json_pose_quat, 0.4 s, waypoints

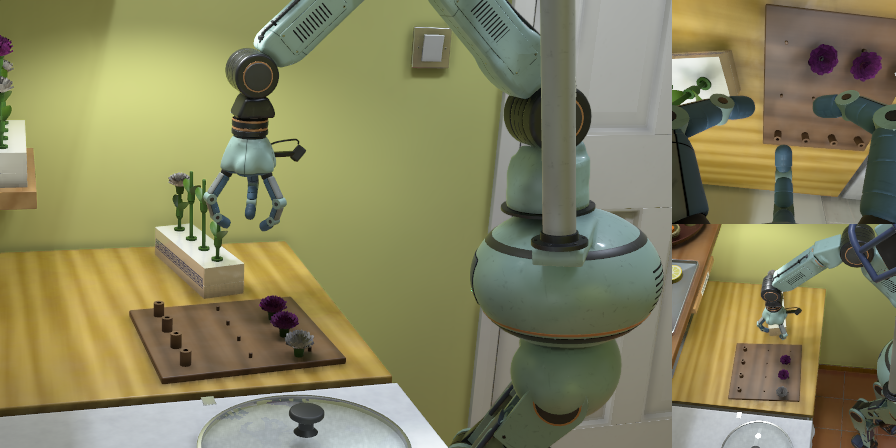R 412 300 167, 1 -1 -100, -28 96 -1, 58, tips 0 -37 138, 32 18 138, -32 18 138. Base. Camera -255 1771 661, 31 -90 -29, -94 -34 6
{"arm": {"position": [0.412, 0.300, 0.167], "rotation": [0.003, -0.144, 0.990, -0.003], "gripper": 0.058, "thumb": [0.000, -0.037, 0.138], "index": [0.032, 0.018, 0.138], "middle": [-0.032, 0.018, 0.138]}, "base": [0.000, 0.000, 0.000]}

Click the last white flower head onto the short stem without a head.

{"arm": {"position": [0.310, 0.388, 0.111], "rotation": [0.000, -0.112, 0.994, -0.001], "gripper": 0.057, "index": [0.032, 0.018, 0.139], "middle": [-0.032, 0.018, 0.139]}}
